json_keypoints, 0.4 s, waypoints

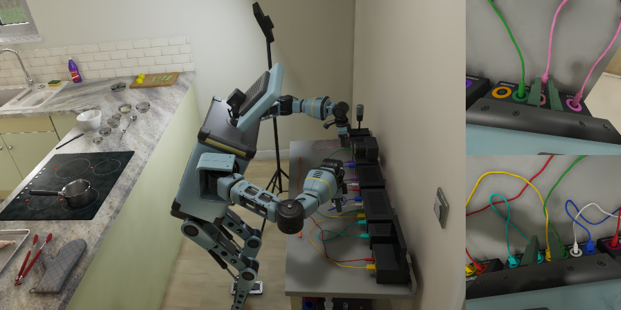R 531 -177 93, 13 0 -99, 0 100 0, 20. L 600 402 49, 6 0 -100, 1 100 0, 11. Base. Camera 410 -1521 1239, -18 83 -53, 98 13 -13
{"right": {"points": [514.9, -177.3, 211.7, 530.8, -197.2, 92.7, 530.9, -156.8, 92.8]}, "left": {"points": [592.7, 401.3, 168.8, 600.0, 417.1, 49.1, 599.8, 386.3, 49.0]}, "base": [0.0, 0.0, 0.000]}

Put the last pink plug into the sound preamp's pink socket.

{"right": {"points": [513.7, -177.0, 211.2, 530.9, -197.1, 92.5, 531.1, -156.8, 92.5]}, "left": {"points": [603.8, 401.0, 171.4, 611.1, 411.4, 51.6, 611.0, 391.4, 51.5]}}
